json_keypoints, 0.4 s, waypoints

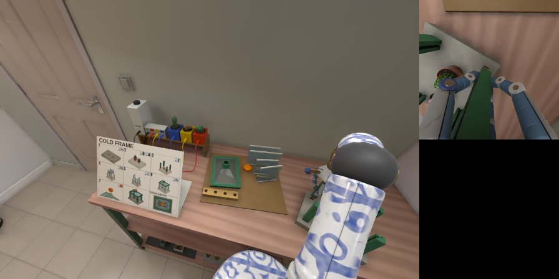R 534 -211 88, -3 1 -100, 92 -40 -3, 15, tips 0 -30 150, 5 4 146, -9 4 147. Base. Camera 22 173 723, 74 19 -64, 25 -97 0
{"arm": {"points": [536.8, -212.3, 207.6, 517.7, -204.4, 88.1, 549.9, -218.4, 87.2], "thumb": [0.0, -29.7, 150.2], "index": [5.5, 4.4, 146.4], "middle": [-9.2, 3.6, 147.3]}, "base": [0.0, 0.0, 0.000]}

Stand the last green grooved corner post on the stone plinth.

{"arm": {"points": [539.6, -213.6, 186.9, 525.6, -207.6, 67.4, 544.1, -215.6, 66.6], "thumb": [0.0, -21.2, 147.4], "index": [2.1, -3.8, 142.8], "middle": [-7.7, -2.5, 145.1]}, "base": [0.0, -0.1, 0.000]}
